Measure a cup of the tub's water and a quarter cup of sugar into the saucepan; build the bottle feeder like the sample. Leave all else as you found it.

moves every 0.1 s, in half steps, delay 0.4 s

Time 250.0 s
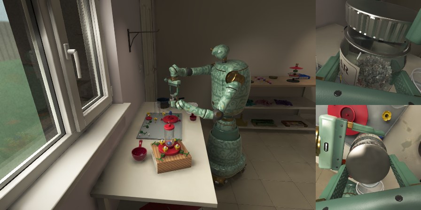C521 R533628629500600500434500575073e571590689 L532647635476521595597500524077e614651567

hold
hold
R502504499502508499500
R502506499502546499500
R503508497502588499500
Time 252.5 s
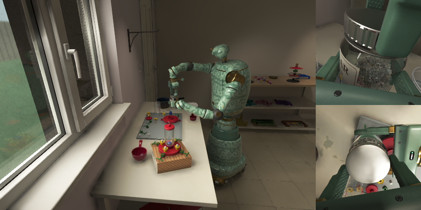C521 R532631629502600500530500405073e572576688 L532648635477522595597500524077e614651567

R499504504501554504500
R499506504501544502500
R499504502501538502500
R501504502501536504500
R501504502501536504500
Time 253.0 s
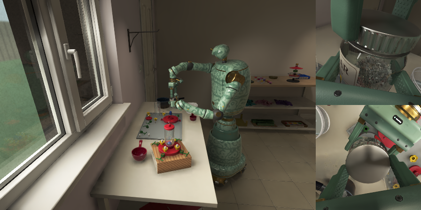C521 R532631629501600500453501411073e572575689 L532648635477522595597500524077e614651567

R499504502501536502500
R499504502501530502500
R502498499500492500500 L500498500500498500500
hold
L504500501500502500500
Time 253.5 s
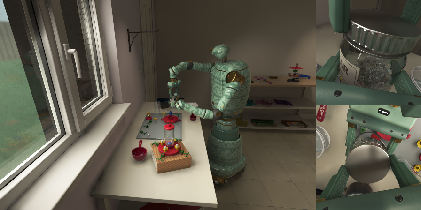C521 R532631630501600500426501433073e572574690 L532648635478521595598500522077e613651568

hold
R502500501
R502500501500494500500 B500502502
B501510511
B502523524
